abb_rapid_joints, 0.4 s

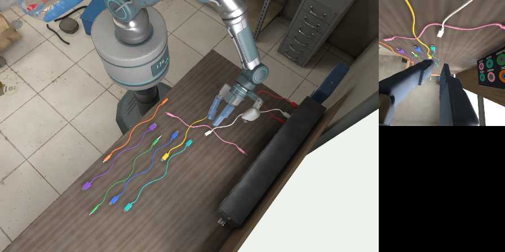R joints -1 50 99 120 -68 -21, 551 -194 113, -19 -80 -57, 92 -34 17, 19. Torso joints 258. Base. Camera 658 -610 1067, -18 34 -92, 87 50 1
MoveAbsJ [-0.6,49.8,98.9,120.0,-67.6,-20.7], vmax, fine, tool0;
g_MoveTo 19.4;
Set_torso [257.6];
Set_base [0.0,0.0,0.0];

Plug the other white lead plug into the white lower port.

MoveAbsJ [1.5,51.7,95.9,124.3,-69.9,-20.3], vmax, fine, tool0;
